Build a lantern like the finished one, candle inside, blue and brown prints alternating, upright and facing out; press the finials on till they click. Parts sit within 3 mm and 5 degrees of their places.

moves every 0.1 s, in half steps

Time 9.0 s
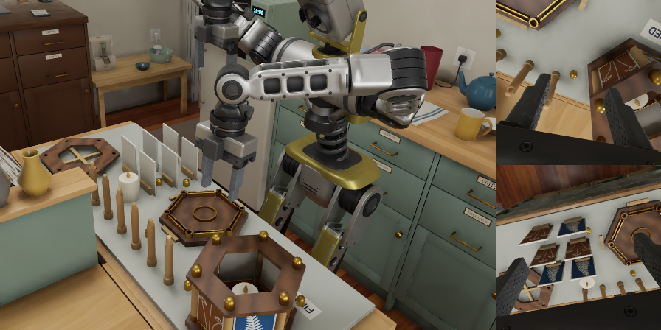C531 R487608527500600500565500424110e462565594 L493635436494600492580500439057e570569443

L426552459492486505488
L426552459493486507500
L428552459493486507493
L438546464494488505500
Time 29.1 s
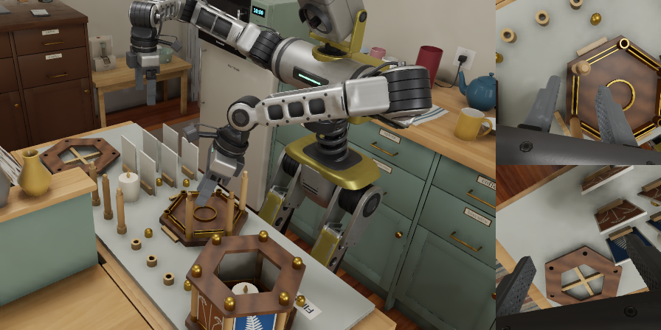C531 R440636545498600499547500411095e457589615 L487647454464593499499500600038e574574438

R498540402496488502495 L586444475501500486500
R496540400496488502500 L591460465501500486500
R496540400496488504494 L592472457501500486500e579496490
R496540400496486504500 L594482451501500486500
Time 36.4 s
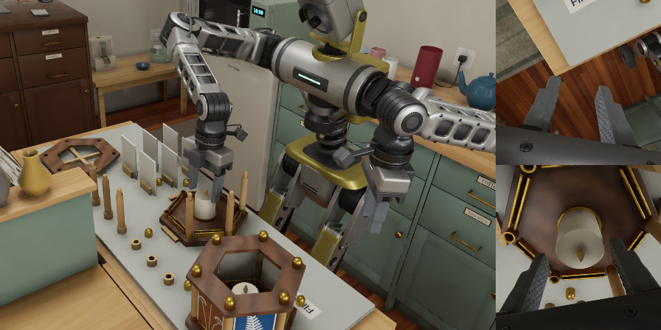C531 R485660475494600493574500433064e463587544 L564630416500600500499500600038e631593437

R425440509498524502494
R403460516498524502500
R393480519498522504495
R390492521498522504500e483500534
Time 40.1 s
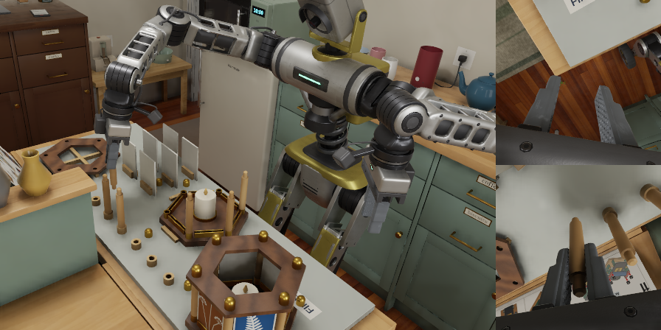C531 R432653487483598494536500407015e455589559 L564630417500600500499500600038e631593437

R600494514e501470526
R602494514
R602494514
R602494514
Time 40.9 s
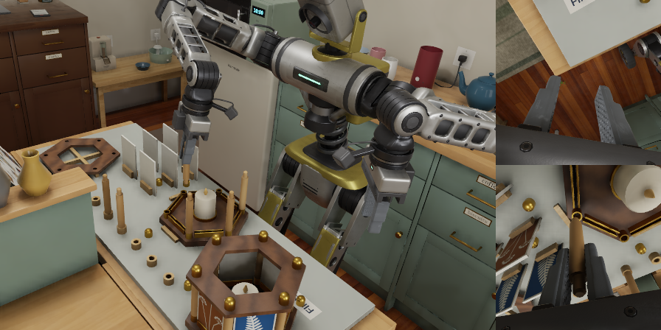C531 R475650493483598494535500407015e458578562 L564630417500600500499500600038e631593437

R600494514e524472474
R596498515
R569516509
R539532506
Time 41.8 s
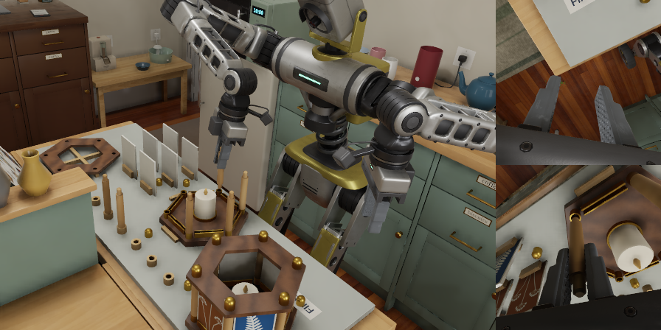C531 R493654496484598494536500407015e463575554 L564630417500600500499500600038e631593437

R498512498
R498524500
R498532500
R500524500
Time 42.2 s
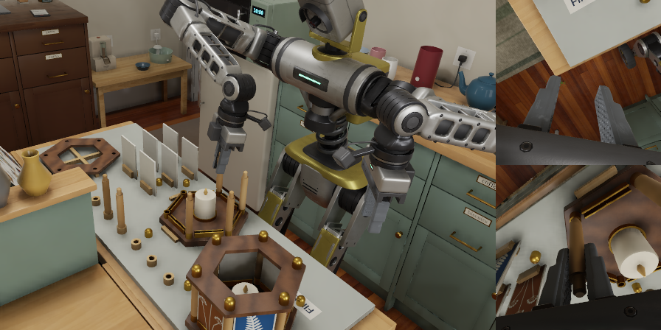C531 R493659496484599494536500407015e462578553 L564630417500600500499500600038e631593437

hold
hold
hold
R500500500500500500523
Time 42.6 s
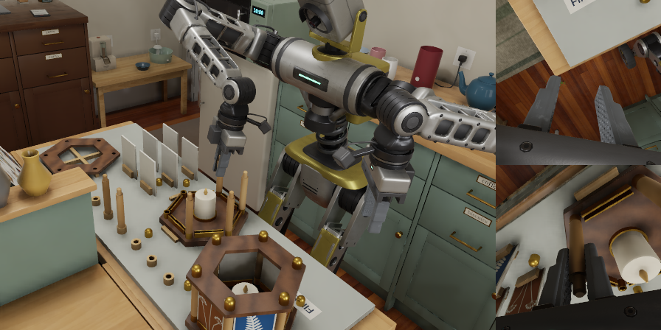C531 R493660496484598494536500407015e462578553 L564630416500600500499500600038e631593437

hold
hold
hold
hold
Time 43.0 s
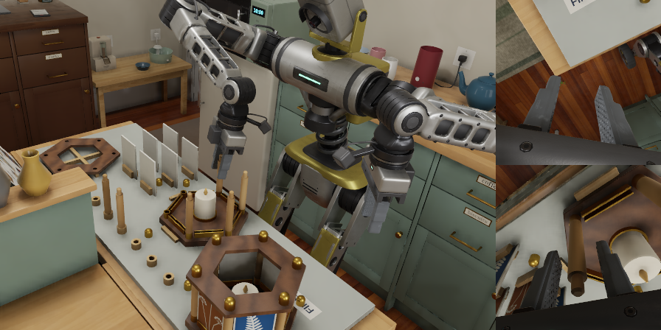C531 R493660496484598494536500407038e462578553 L564630416500600500499500600038e631593437

hold
hold
hold
hold
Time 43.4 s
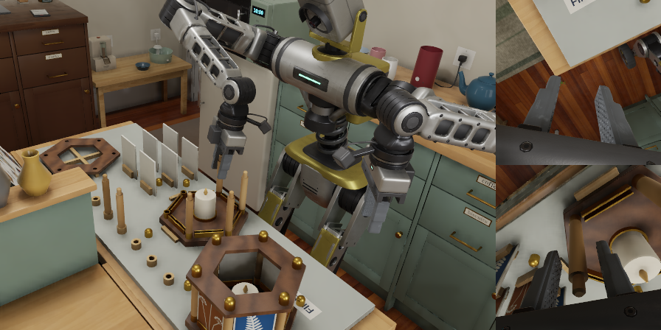C531 R493660496484598494536500407038e462578553 L564630416500600500499500600038e631593437

hold
hold
hold
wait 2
R475496490
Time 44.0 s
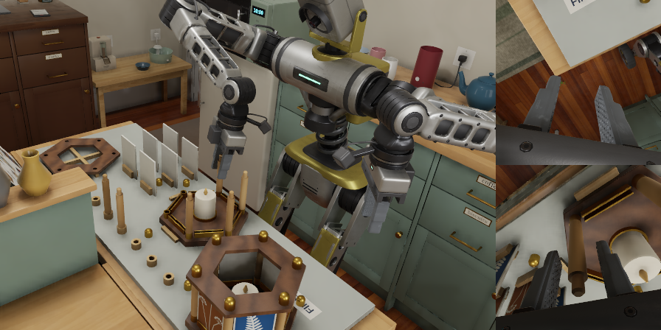C531 R493660496484598494536500407038e462578553 L564630416500600500499500600038e631593437

R446490481
R423488473
R414486468e489508515
R408484467e493506511
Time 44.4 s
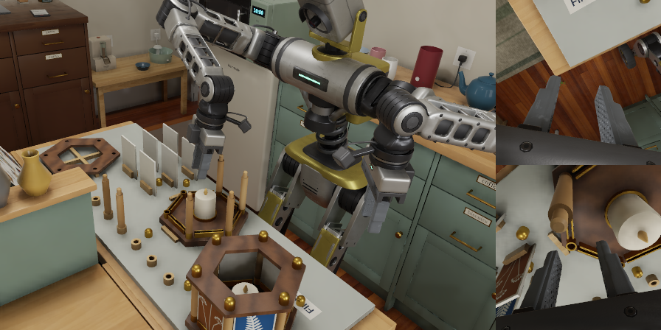C531 R479658491484599494535500407038e460580556 L564630417500600500499500600038e631593437

R408482465
R406484467
R408484467
R408484467
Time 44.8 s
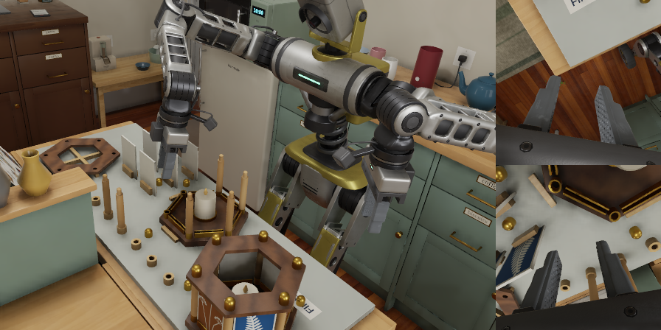C531 R459654483484599494535500406038e458583556 L564630417500600500499500600038e631593438

R410484465
R408484465
R410486467
R421486472
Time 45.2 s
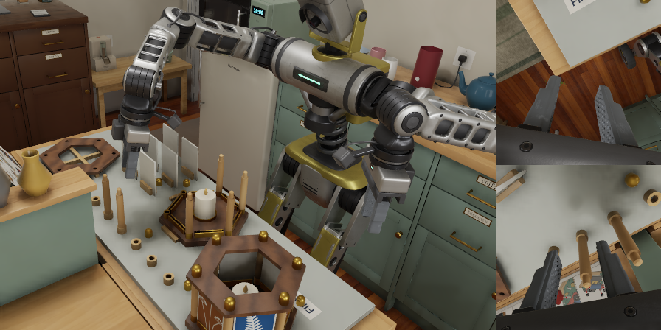C531 R440651476484599494536500407038e460588550 L564630416500600500499500600038e631593438

R439488476
R467494487
R487498495
hold
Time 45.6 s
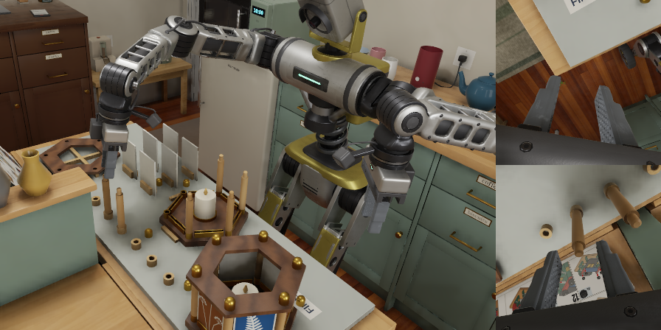C531 R431649473484599494536500407038e462591545 L564630416500600500499500600038e631593437

hold
R498522498
R492544497
R490558497
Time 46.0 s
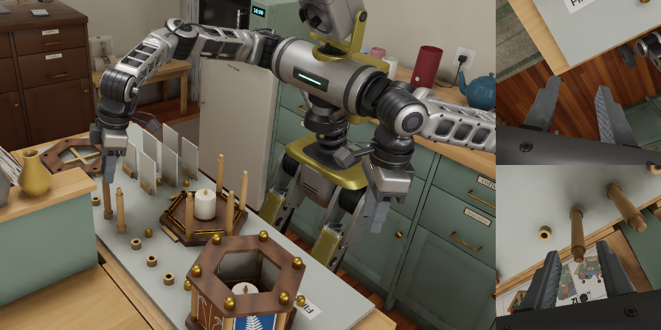C531 R431654473484599494535500407038e462594544 L564630417500600500499500600038e631593438

R490558497
R492546497
R494530499
R496514500
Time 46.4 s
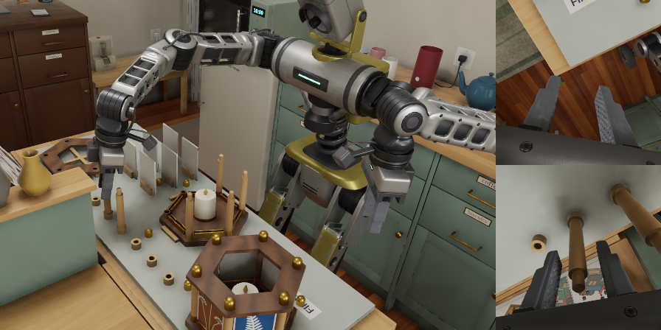C531 R429664472484599494536500407038e462599543 L564630416500600500499500600038e631593437

R498504500
hold
R502500500500500500469
hold
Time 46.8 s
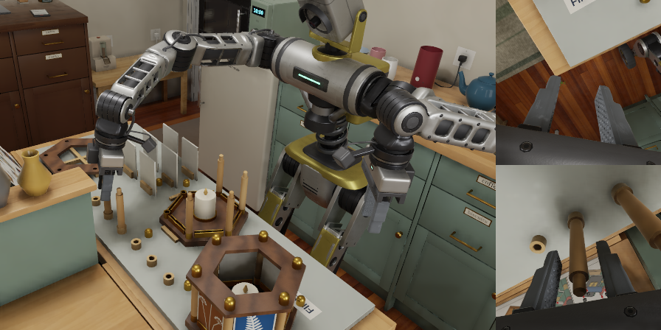C531 R429664472484598494536500407032e462600543 L564630416500600500499500600038e631593437

hold
hold
hold
hold
R500472500
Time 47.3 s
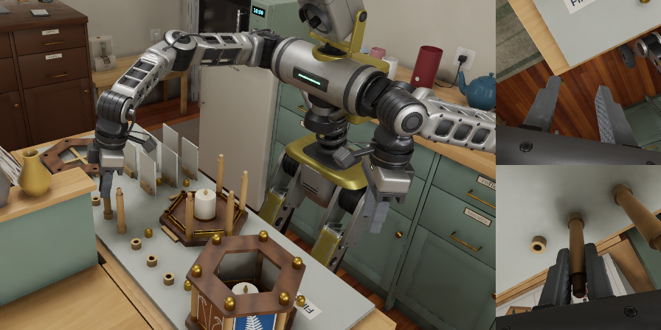C531 R429664472484599494535500407015e462600543 L564630416500600500499500600038e631593437

R504446502
R531442513e493452527
R563460528e484444546
R584474540
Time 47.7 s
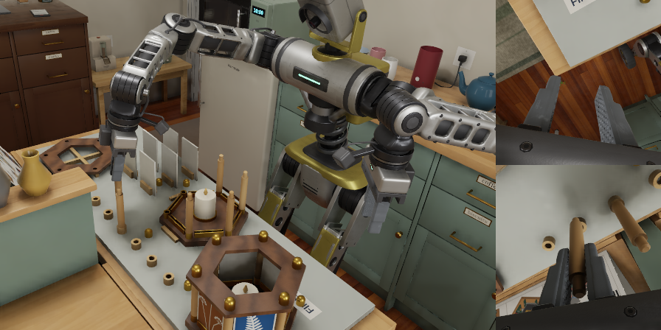C531 R437653476483598494536500407015e460591548 L564630416500600500499500600038e631593437

R595484545
R599490547
R599490547
R599490545
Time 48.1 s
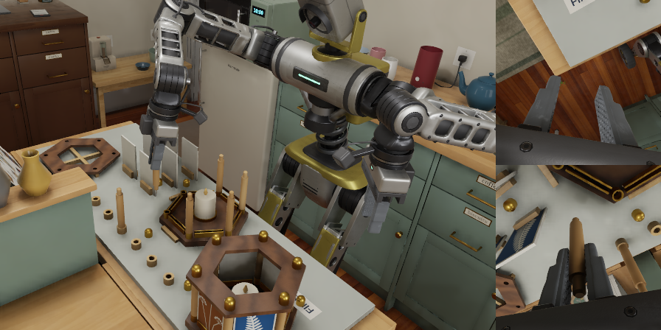C531 R458651486483598494536500407015e458582559 L564630416500600500499500600038e631593437

R595494543e504470522
R571514531e505482508
R542530520
R519526508
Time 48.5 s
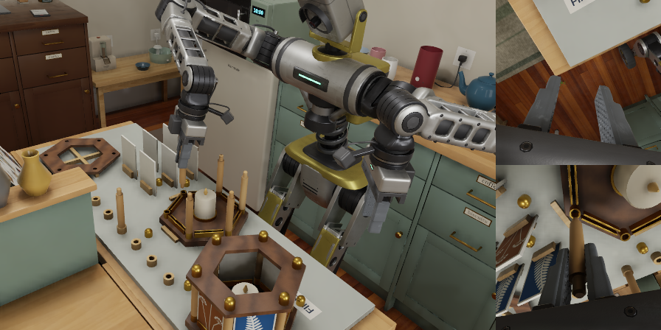C531 R471654492483598494535500407015e458579561 L564630416500600500499500600038e631593437

hold
hold
hold
R500506498
R500514498
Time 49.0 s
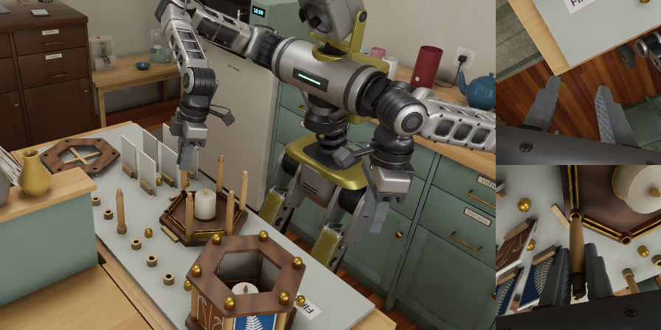C531 R471655492484598494535500407015e458579561 L564630417500600500499500600038e631593437

R500526498
R498534500
R500526500
hold
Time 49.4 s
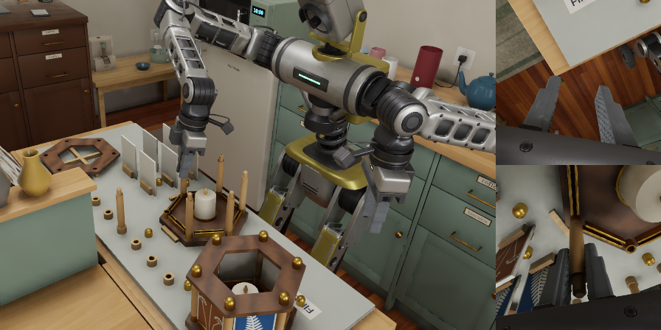C531 R471660492484599494535501406015e458582559 L564630416500600500499500600038e631593438

hold
R500500500500500500523
hold
hold
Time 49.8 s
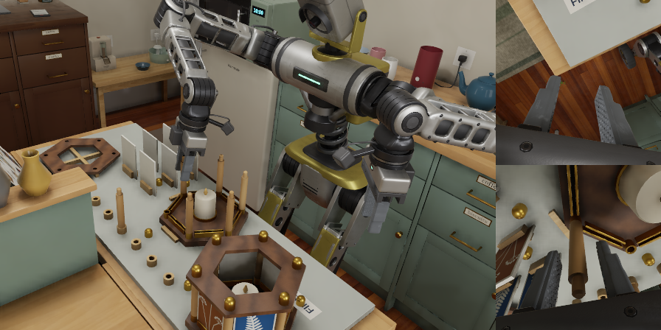C531 R471660492484598494535501406038e458582559 L564630416500600500499500600038e631593438

hold
hold
hold
hold
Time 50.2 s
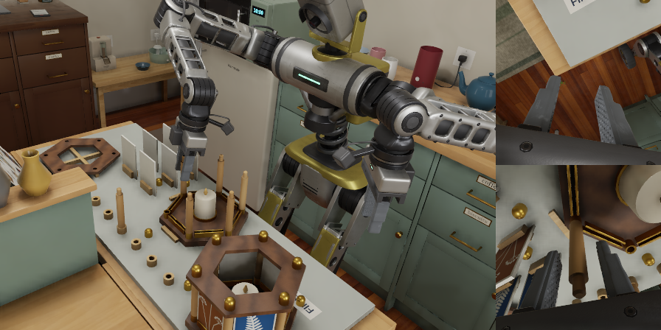C531 R471660492484598494535500406038e458582559 L564630416500600500499500600038e631593438

hold
hold
hold
R481484488500498500500
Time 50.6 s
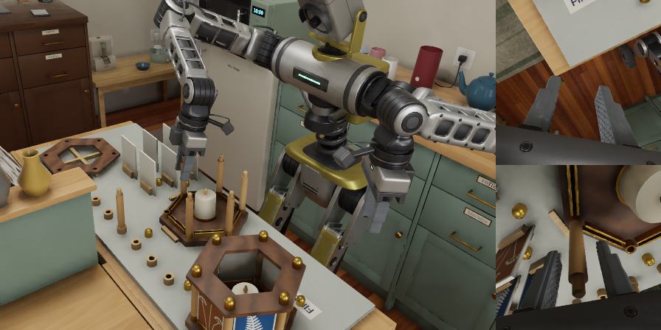C531 R471660492484598494535500406038e458582559 L564630416500600500499500600038e631593437

R459468476500494500500
R442460459498492500500
R435462448500490500500
R433470436500488500500
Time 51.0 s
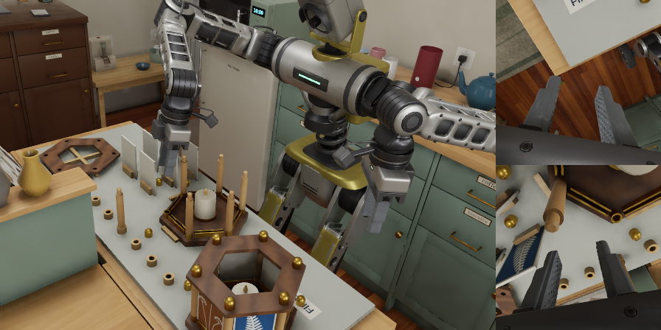C531 R460653484484598493540500409038e458583557 L564630417500600500499500600038e631593437

R433480430500488500500
R434488426500488500500
R438494424500490502500
R451496430498492502500
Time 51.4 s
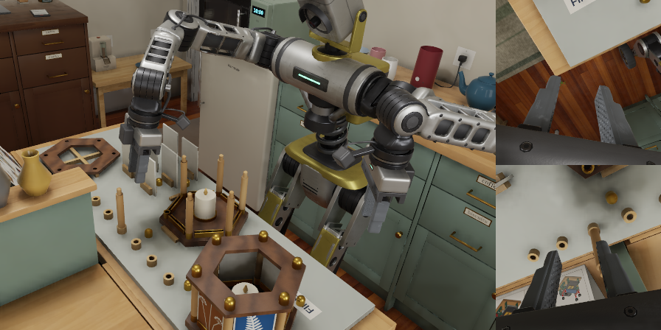C531 R446649469485599492548500412038e463589544 L564630417500600500499500600038e631593438

R466498443498492502500
R483500468
hold
R498500498
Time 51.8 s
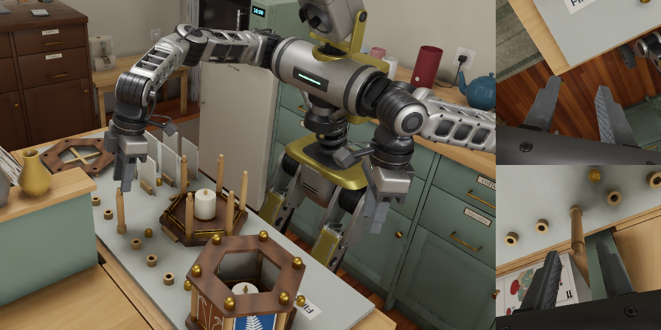C531 R442649461485598491551500414038e469593535 L564630416500600500499500600038e631593437

hold
R500500498500500500500
hold
hold
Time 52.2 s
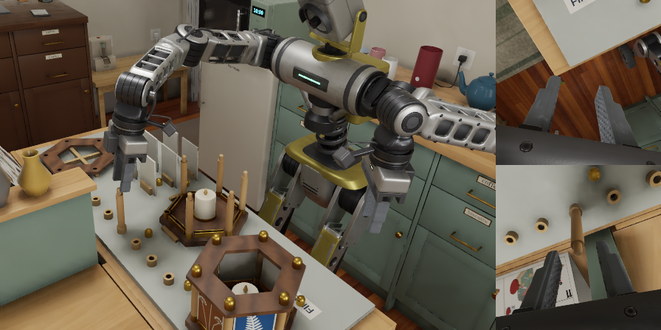C531 R442649461485598491551500414038e469593535 L564630416500600500499500600038e631593437

R496522500
R494544497
R489558495
R491558495
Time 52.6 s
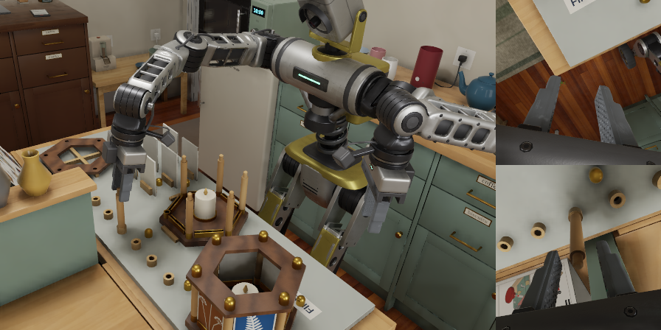C531 R441657460485598491551500414038e469598534 L564630416500600500499500600038e631593437

R492546497
R494530499
R498514498
hold
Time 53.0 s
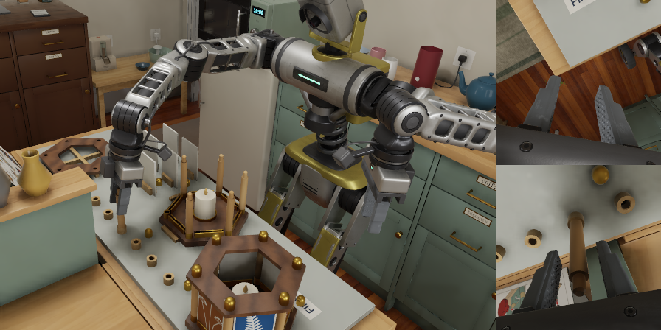C531 R439664460485598491551500414038e470602533 L564630416500600500499500600038e631593437

hold
R500500500500500500469
hold
hold
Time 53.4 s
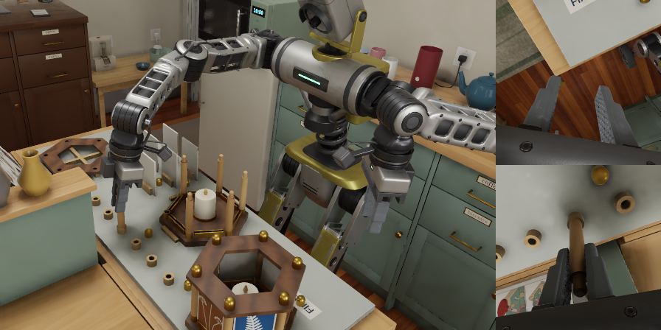C531 R439664460485598491551500414015e470602533 L564630416500600500499500600038e631593437

hold
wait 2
R500472500
R504448502
R523442510
